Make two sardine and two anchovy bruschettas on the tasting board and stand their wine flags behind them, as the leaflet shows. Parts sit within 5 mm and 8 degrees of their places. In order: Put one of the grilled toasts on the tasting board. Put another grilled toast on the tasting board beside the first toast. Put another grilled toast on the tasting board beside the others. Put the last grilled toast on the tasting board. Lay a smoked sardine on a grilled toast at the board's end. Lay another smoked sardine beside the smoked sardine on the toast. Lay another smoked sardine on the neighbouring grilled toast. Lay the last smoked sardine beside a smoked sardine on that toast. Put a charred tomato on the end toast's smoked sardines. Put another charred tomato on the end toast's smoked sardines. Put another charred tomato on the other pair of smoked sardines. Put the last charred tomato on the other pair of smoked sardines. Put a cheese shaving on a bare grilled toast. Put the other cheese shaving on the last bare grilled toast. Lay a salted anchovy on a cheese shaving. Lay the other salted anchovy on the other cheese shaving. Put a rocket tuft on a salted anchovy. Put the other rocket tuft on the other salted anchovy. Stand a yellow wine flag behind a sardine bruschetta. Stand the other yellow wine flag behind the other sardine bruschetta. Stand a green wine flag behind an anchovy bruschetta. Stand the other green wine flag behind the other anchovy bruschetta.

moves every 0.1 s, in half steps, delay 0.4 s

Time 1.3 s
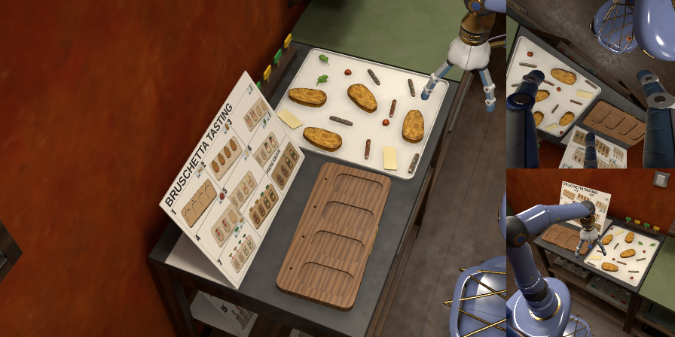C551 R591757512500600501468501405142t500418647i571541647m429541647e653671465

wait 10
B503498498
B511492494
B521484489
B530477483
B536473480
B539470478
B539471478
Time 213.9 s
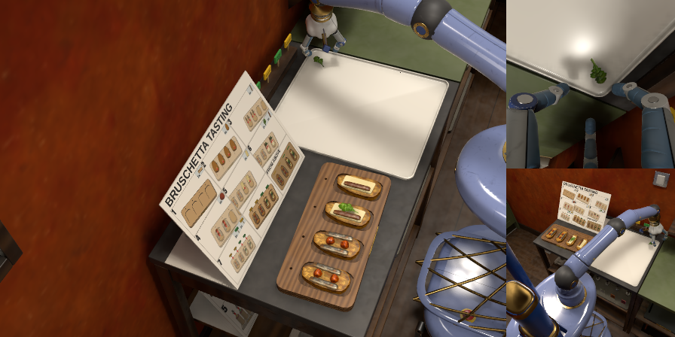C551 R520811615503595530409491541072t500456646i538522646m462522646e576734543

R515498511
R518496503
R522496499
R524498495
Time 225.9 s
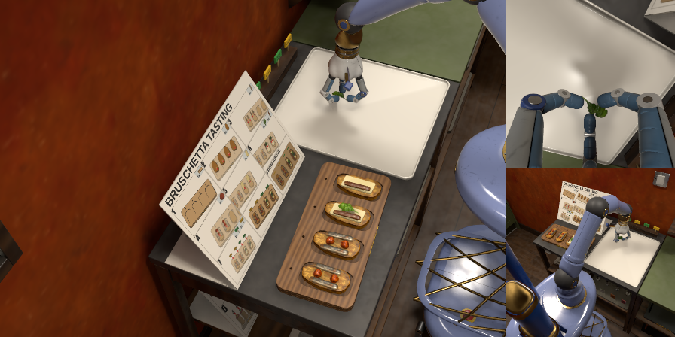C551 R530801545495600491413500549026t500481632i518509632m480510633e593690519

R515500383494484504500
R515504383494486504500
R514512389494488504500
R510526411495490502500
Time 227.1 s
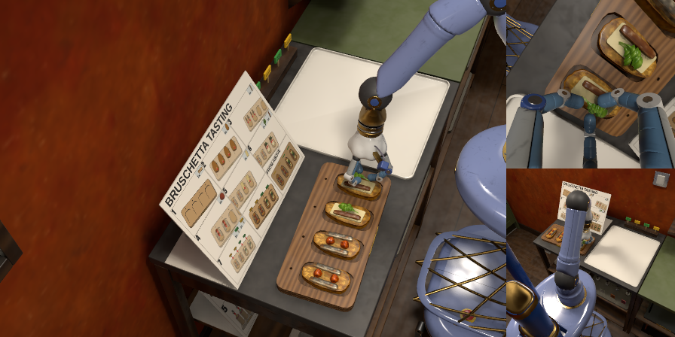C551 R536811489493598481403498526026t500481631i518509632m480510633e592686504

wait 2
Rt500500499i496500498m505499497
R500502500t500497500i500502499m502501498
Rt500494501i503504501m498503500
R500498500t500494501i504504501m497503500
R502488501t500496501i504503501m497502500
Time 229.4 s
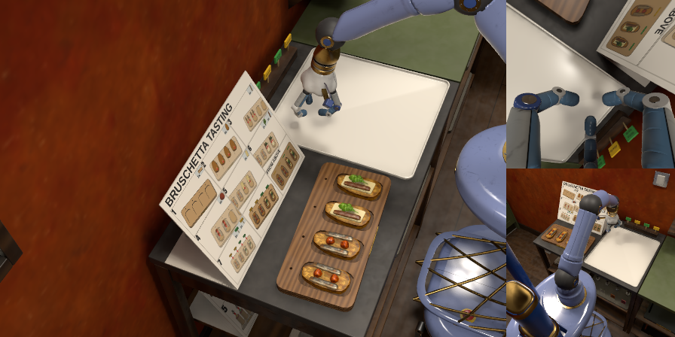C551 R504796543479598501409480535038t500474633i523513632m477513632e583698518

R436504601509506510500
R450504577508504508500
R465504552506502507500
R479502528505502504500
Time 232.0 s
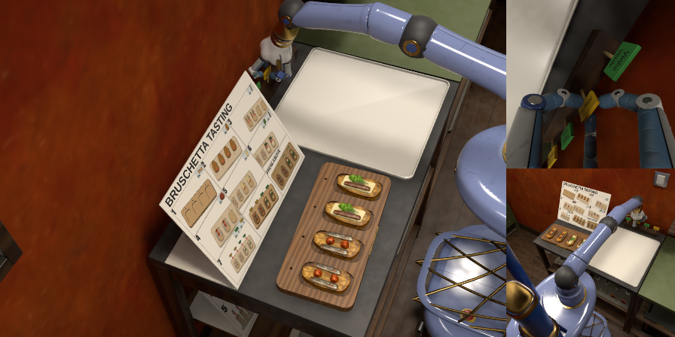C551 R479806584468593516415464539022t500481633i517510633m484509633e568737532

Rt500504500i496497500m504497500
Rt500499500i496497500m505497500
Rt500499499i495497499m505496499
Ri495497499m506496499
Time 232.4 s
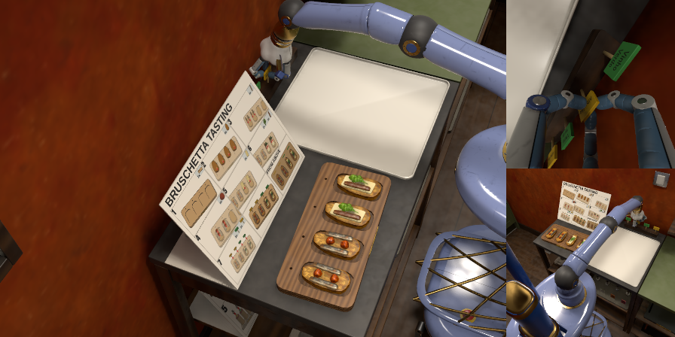C551 R479806584468593516415464539012t500485633i512507633m489507633e568737532

Ri495497499
Ri499499499m501499498
R500498500t500503499i498498498m503498497
R500484500
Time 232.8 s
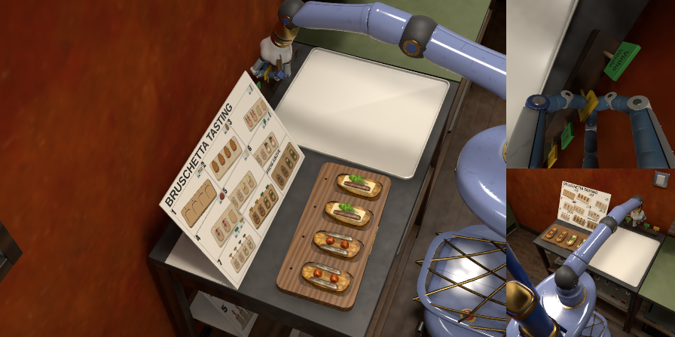C551 R479806584468593516415464539007t500484633i508505633m493505634e568737532

R503470499
R503462499
R503464499
R500476500
Ri497498498
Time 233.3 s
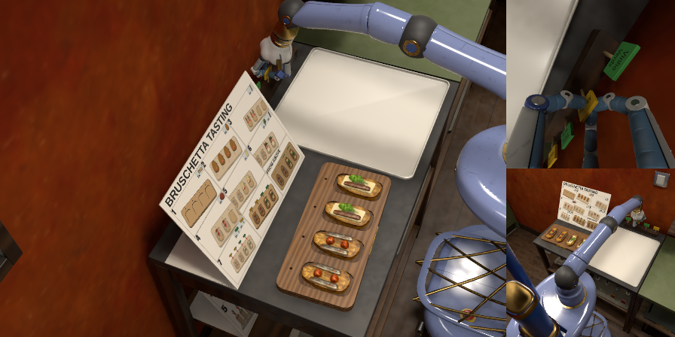C551 R479804584468593516415464539006t500484633i507505633m494504633e569735532

R500498500
hold
hold
hold
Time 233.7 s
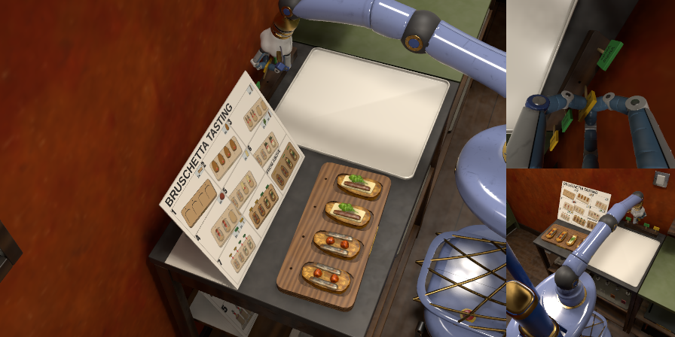C551 R479798583468593516415464539005t500485633i507504633m494504633e569733532

hold
R508484491t500505497i495497496m506497495
R517470475t500507496i491495493m509495493
R536464446499500497500t500509495i489494491m512494491
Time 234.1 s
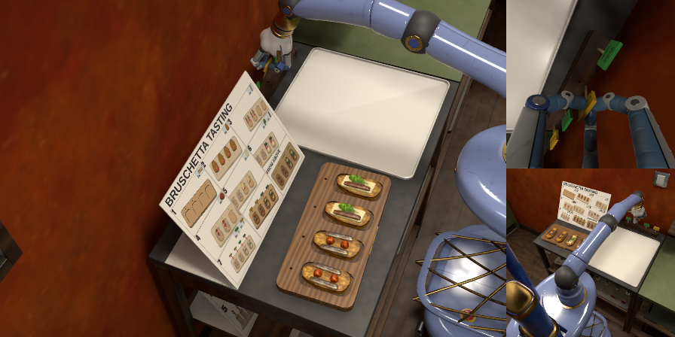C551 R479798583468593516415464539005t500485633i507504633m494504633e569733532

R553474420498498495500
R569484399498498495500t500508495m511493491
R577492389497500492500
R578498383496498490500
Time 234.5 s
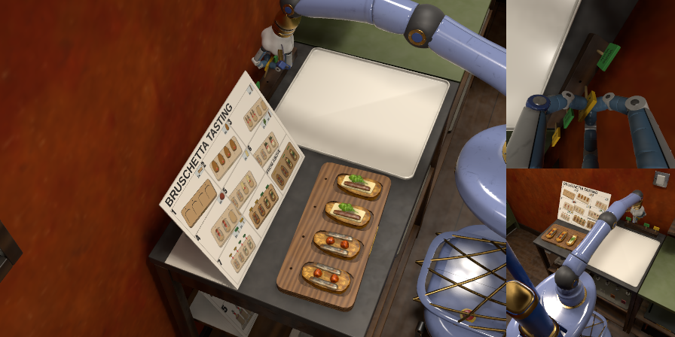C551 R483793578468593516415464539003t500486632i506504632m495504632e572720529

R573500379496498490500
R564500375496498490500
R553498370495498487500
R536500368495498487500
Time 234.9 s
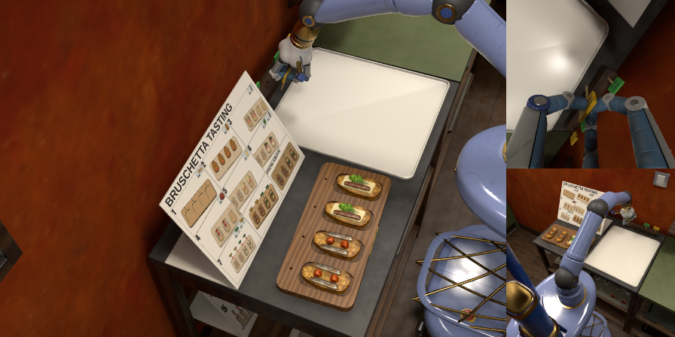C551 R496791559471594515414467539002t500486632i506504632m495504632e583697516

R523500364495498487500
R507500360497498488500
R494500361496498490500
R480500363496498490500
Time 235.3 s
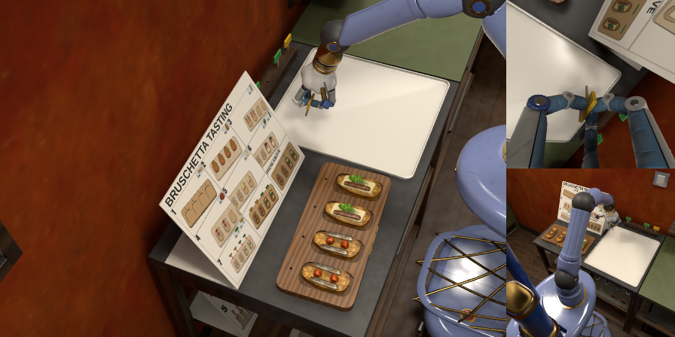C551 R508791532477597512411474538002t500486632i506504632m495504632e590687503

R471500364496498490500
R464500363496498490500
R462500364495498491500
R458500367495498491500
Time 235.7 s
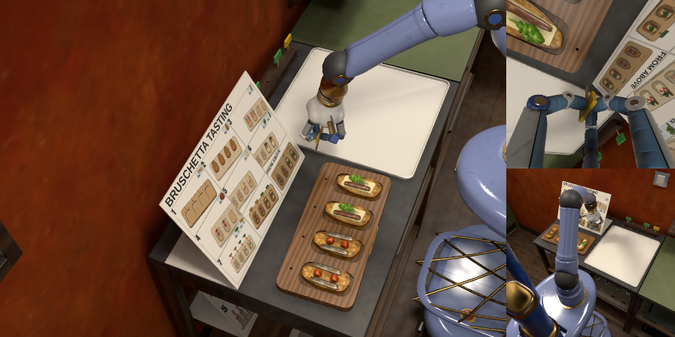C551 R509791503484598510409481538002t500486632i506504632m495504632e588688491

R458500367495498491500
R460500368496498494500
R462502369496500494500
R463508376
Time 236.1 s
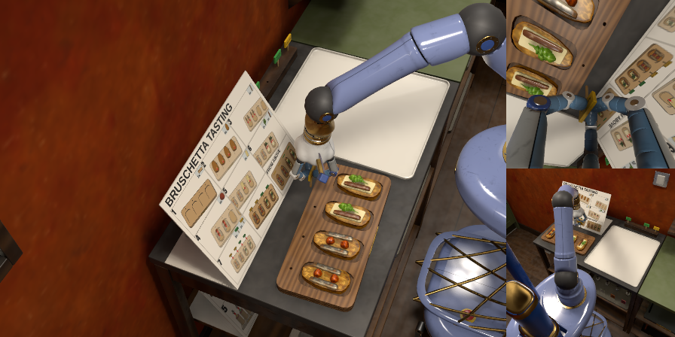C551 R501791474491599507408489537002t500486632i506504632m495504632e579696480

R467518393497498497500
R477526425
R487530460
R492520483
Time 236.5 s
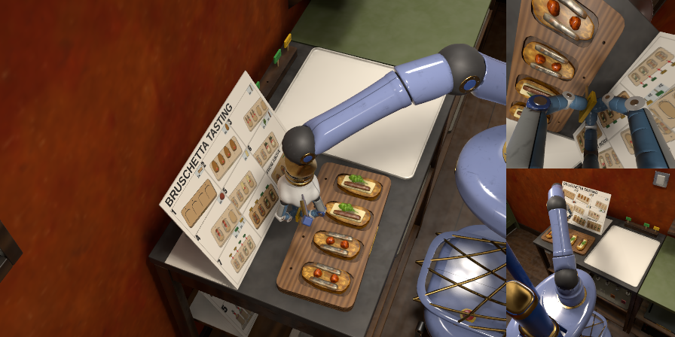C551 R493791447497600505407495537002t500486632i506504632m495504632e569713467

hold
R498502499
hold
hold
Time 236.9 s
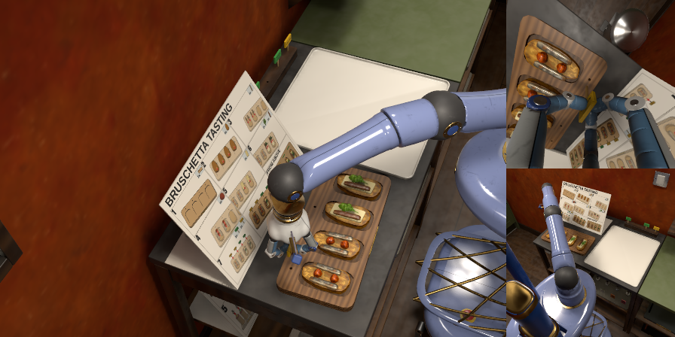C551 R489797433498600504407497536002t500486632i506504632m495504632e565727460

hold
hold
R499508502498500504500
R497516501500500506500
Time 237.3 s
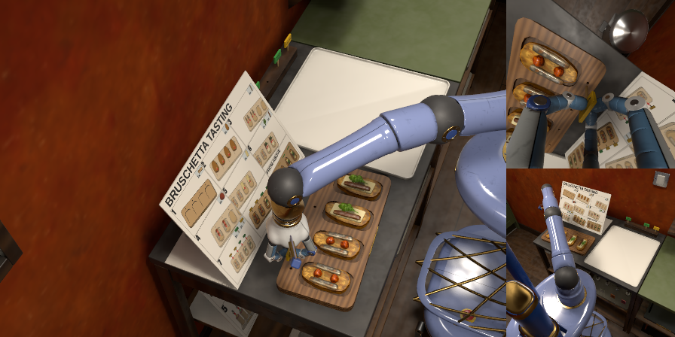C551 R488797432498600504407496536002t500486632i506504632m495504632e565727460

R499516502
R500512500
R500510500
R500508500
R500508500
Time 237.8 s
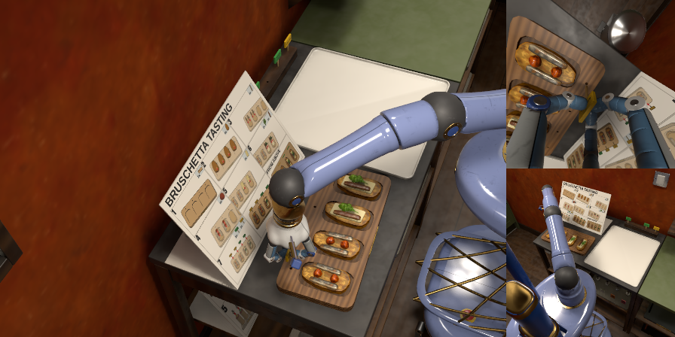C551 R488800432495600504407494536002t500486632i506504632m495504632e566725461

R500508500
R500506500
hold
hold
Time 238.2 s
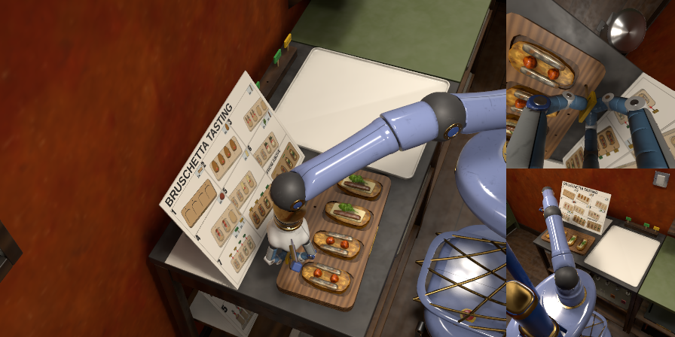C551 R488802432495600504407494536002t500486632i506504632m495504632e566726461

hold
hold
R500506500
R500512500
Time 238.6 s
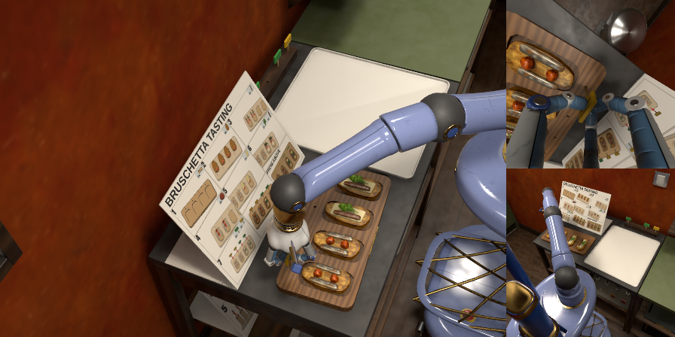C551 R488803432495600504407494536002t500486632i506504632m495504632e565726461

R500514500
R500512500
hold
hold
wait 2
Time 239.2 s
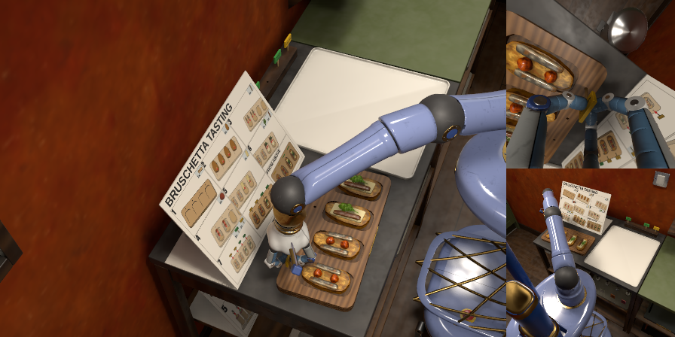C551 R488805432495600504407494536002t500486632i506504632m495504632e565727460

R500500500t500506495i492495493m508494492
Rt500500498i500500497m499500497
Rt500493501i510506500m489506500
Rt500491502i513508501m485508501
R502500501t500492501i512506502
Rt500496500
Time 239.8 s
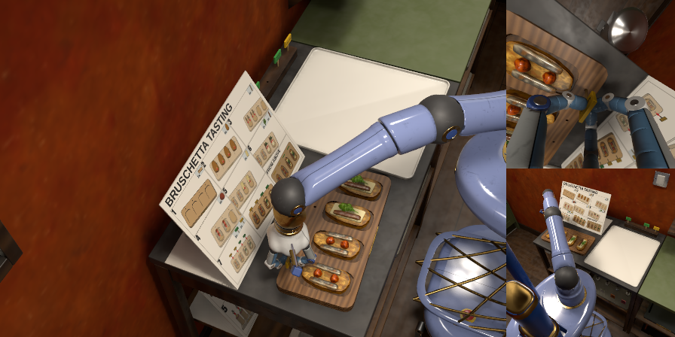C551 R488806432495600504407494536003t500486632i506504632m495504632e565727460

R500488500
R501476503
R504460517
R510450539
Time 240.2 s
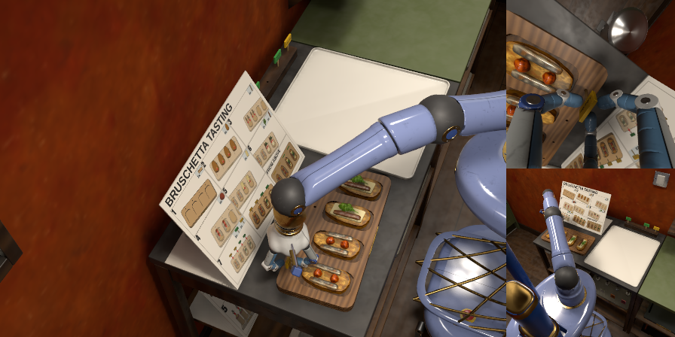C551 R488806432495600504407494536029t500477633i519511632m481511633e565727460

R519458578502500501500
R529476612505502504500
R533490631505502504500
R536496637505502504500
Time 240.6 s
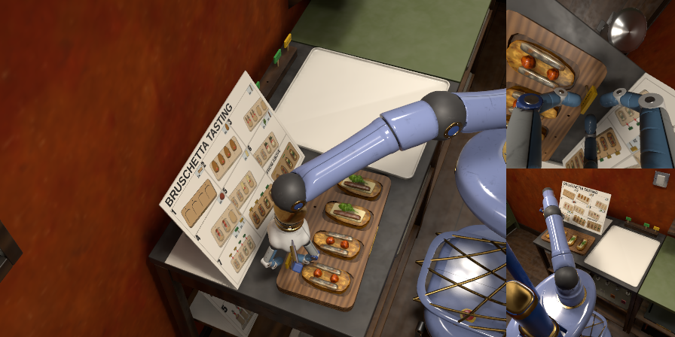C551 R489800435495600504407494536031t500476633i520511633m480512633e567720463

R536500637507502505500
R537498639508502506500
R535498639508502506500
R533500638507504505500
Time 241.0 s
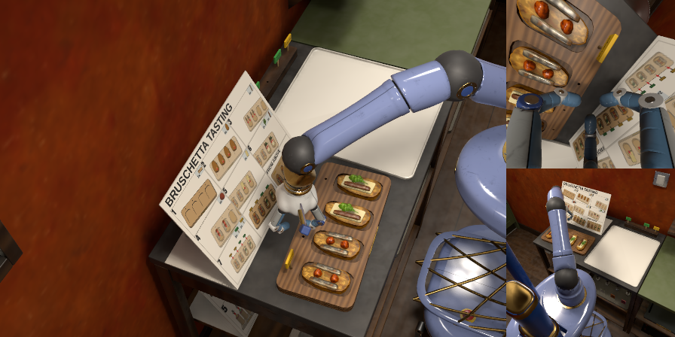C551 R495796458492599506407490536031t500476633i520511633m480512633e575702475

R528500640508504506500
R522500638508502508500
R517500640508502508500
R511502639508504508500
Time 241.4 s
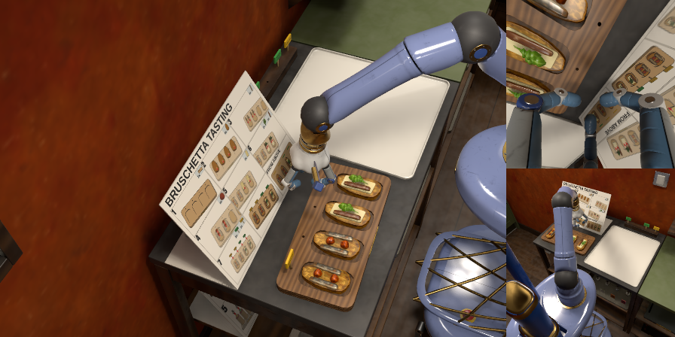C551 R502796488487599511408484537031t500476633i520511633m480512633e582693486

R503502642508504508500
R497502640508502508500
R493500640509502508500
R486500640509504508500
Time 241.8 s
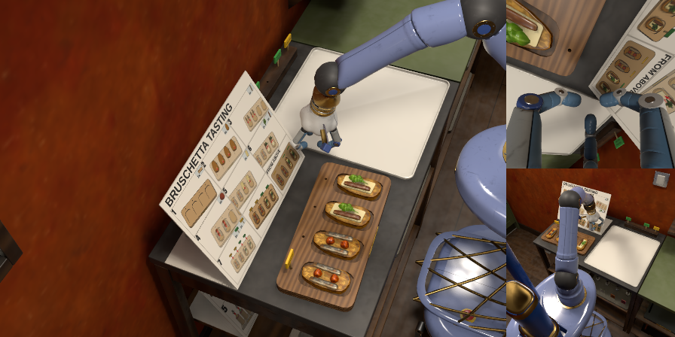C551 R507796517482597516410477538031t500476633i520511633m480512633e585690497

R480500639507504509500
R476502638507502509500
R476502640507502509500
R476502640508502508500
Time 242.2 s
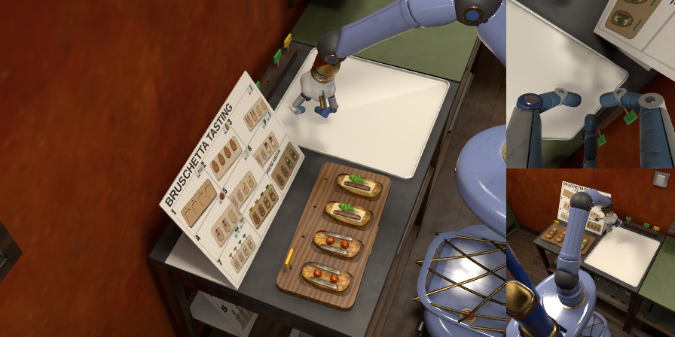C551 R506796551477595522413470538031t500476633i520511633m480512633e584694509

R474502639508502508500
R475502637507502509500
R476502629507502509500
R477502616506502507500
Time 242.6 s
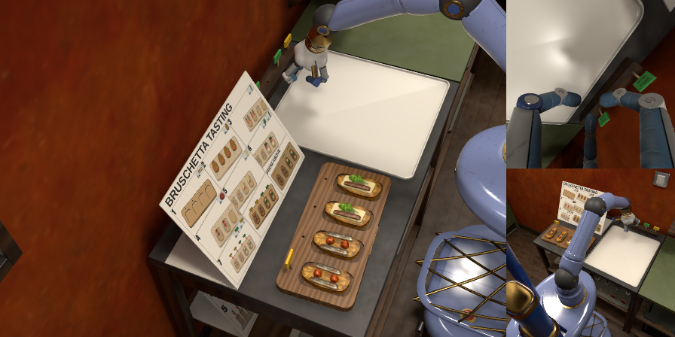C551 R502796577473593526415465538031t500476633i520511633m480512633e581704524

R480502589
R486502559503500503500
R492500529503500503500
hold
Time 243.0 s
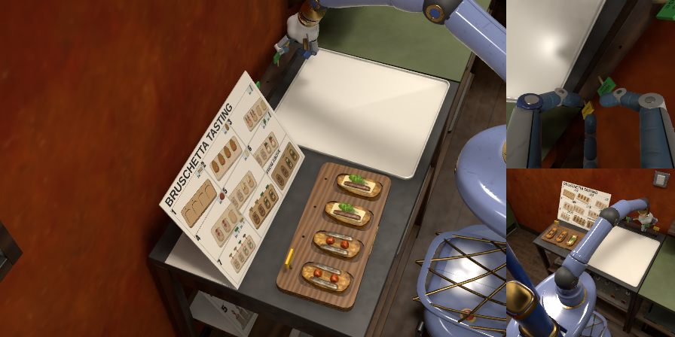C551 R496797607469590530417459538031t500476633i520511633m480512633e578723539

hold
R497498501
hold
hold
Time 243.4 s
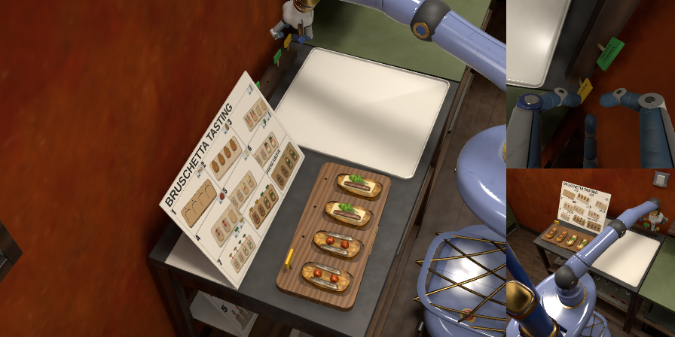C551 R495797616468590531418458538031t500476633i520511633m480512633e577735543

hold
R498520504501500503500
R498538506
R498544506501500503500
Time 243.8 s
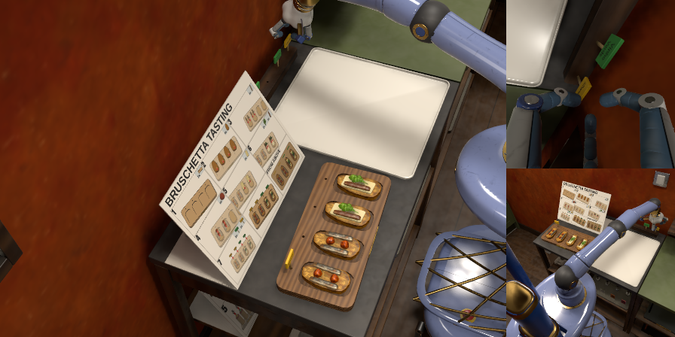C551 R494797616468589532418457538031t500476633i520511633m480512633e576735543

R499536502
R500518500
hold
hold
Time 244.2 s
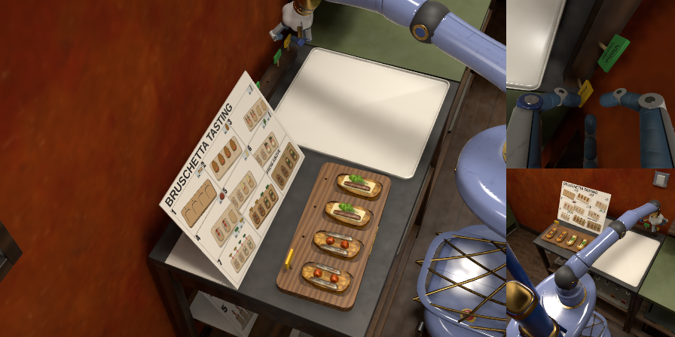C551 R494802617467589532418456537031t500476633i520511633m480512633e576738544

R500500500t500504500i497499500m503499500
Rt500506500i495498500m505497500
Rt500506500
Rt500504500i496497500m505497500
Rt500504500i496497500m505497500
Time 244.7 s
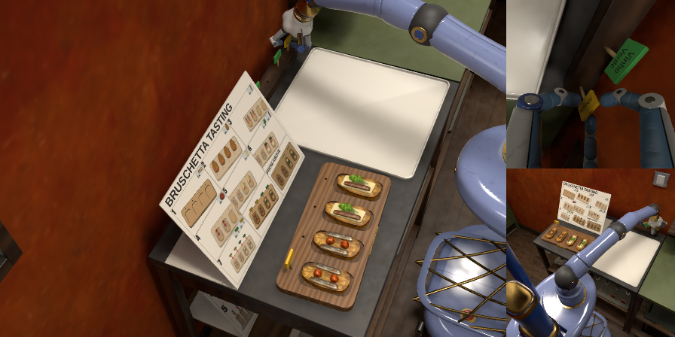C551 R494806617467589532418456537031t500477633i520511633m480512633e576738544

Rt500504500i496497500m505497500
Rt500499500i495498500m505497500
Ri495497499m505497499
Rt500499499i495497499m505496499
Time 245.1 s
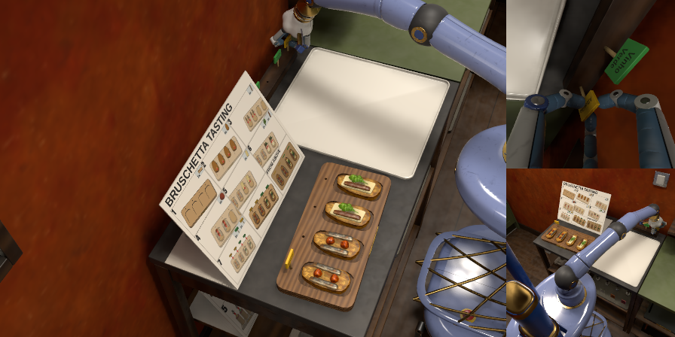C551 R494806617467589532418456537017t500484633i514508633m486508633e576738544

Ri495497499m505497499
Ri496497500m505497500
Ri496497500
R500498500t500502499i498499498m502498498
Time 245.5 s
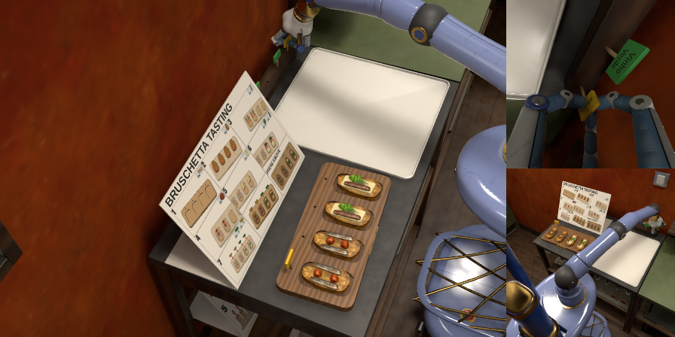C551 R494806617467589532418456537011t500483633i510506633m491506633e576738544

R501484498t500503499i498499497m502498497
R503470499t500504499i497498497m503498497
R503460499
R503464499
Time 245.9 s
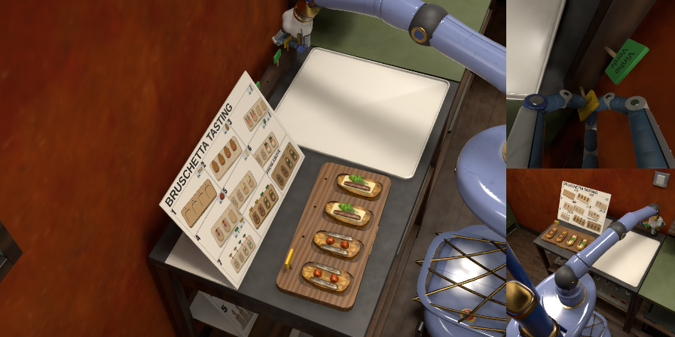C551 R494806617467589532418456537006t500483633i507504634m494504634e576738544

R501476498
R503488499
hold
hold
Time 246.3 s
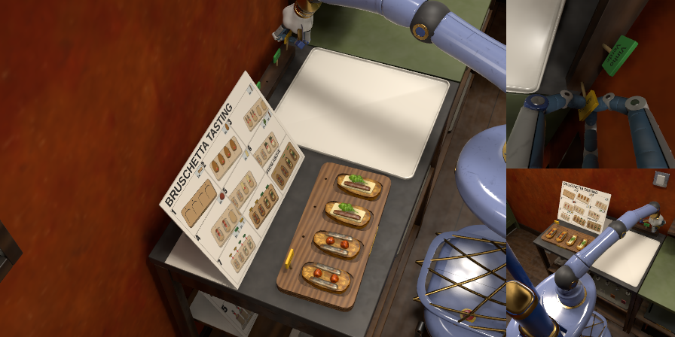C551 R494799616467589532418456537005t500484633i507504633m494504633e577735544

R500498500
hold
hold
R505484489t500504498i496498498m504497497
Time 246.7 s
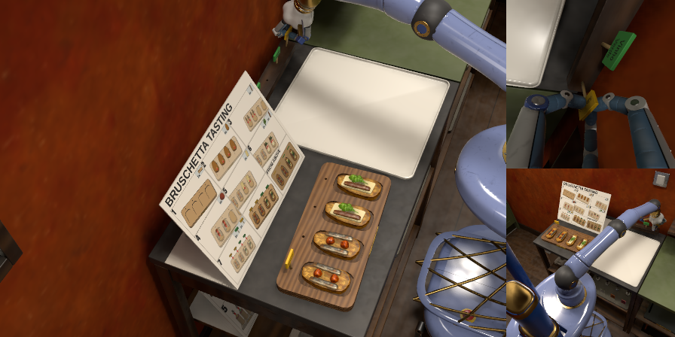C551 R494798616467589532418456537005t500484633i507504633m494504633e577734543

R511470474t500506496i493496495m508495494
R522464444501500498500t500509494i489494491m511493490
R534474415498500495500t500509494i489494491m511493490
R545484389497498492500t500509495m511494491
R551492378495498491500i489494492
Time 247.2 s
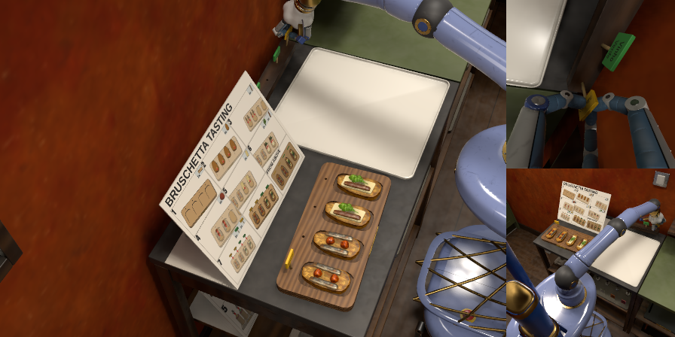C551 R495795614467588532419456537004t500484633i507504633m494503633e578727542

R551496374495498491500
R551498374496498490500
R552498372495498487500
R549498373493498486500
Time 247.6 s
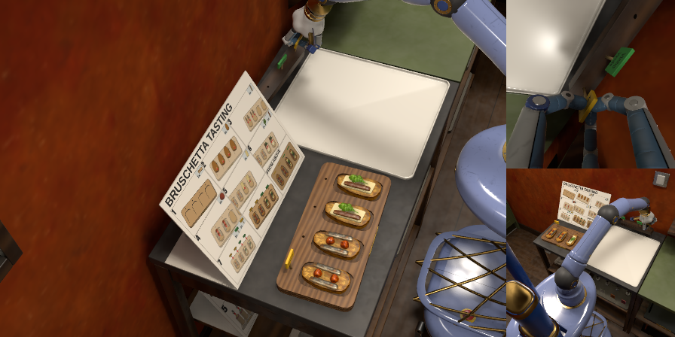C551 R504791593469590531417459537002t500486633i506503632m495503633e584704529

R546500372493498486500
R539500371495496487500
R530500367494496489500
R523498364493498486500
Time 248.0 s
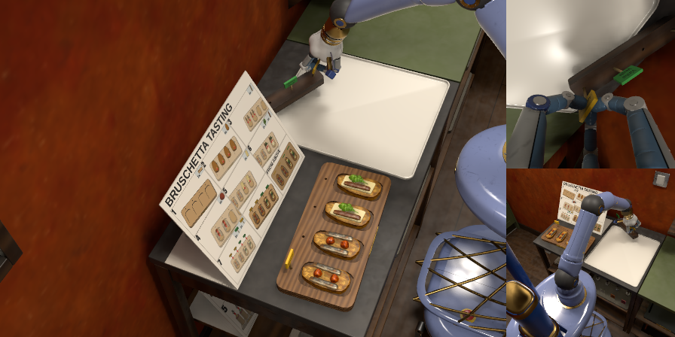C551 R516791563476593528413467537002t500486633i506503632m495503633e590690513

R509498365493498486500
R497498364495496487500
R486500364495496487500
R476502366494498489500
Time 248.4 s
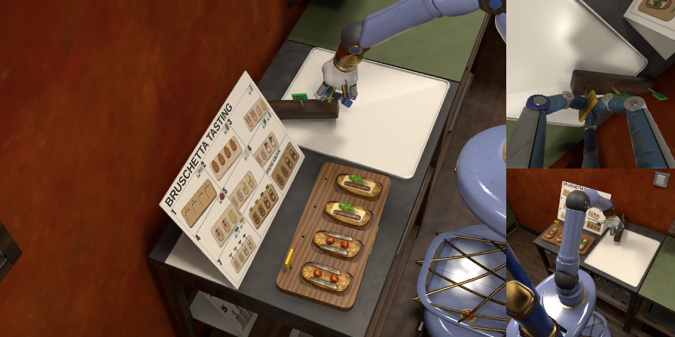C551 R522791535483596524410475536002t500486633i506503632m495503633e595683500

R465502368494498489500
R455500370494496489500
R449500374493496491500
R446500375493498491500
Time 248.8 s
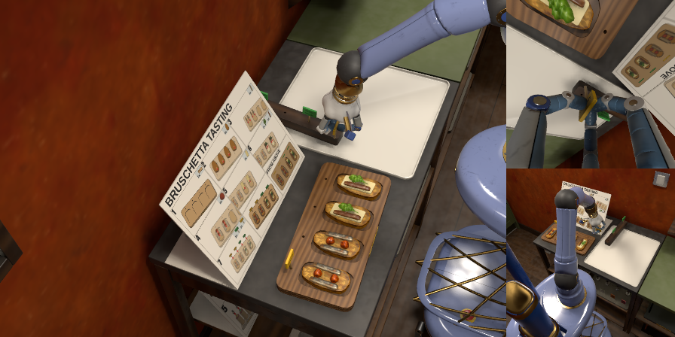C551 R518791506490597520408484535002t500486633i506503632m495503633e593684490

R446502375495498491500
R448504376496496494500
R452512388495498496500
R459520402495498496500
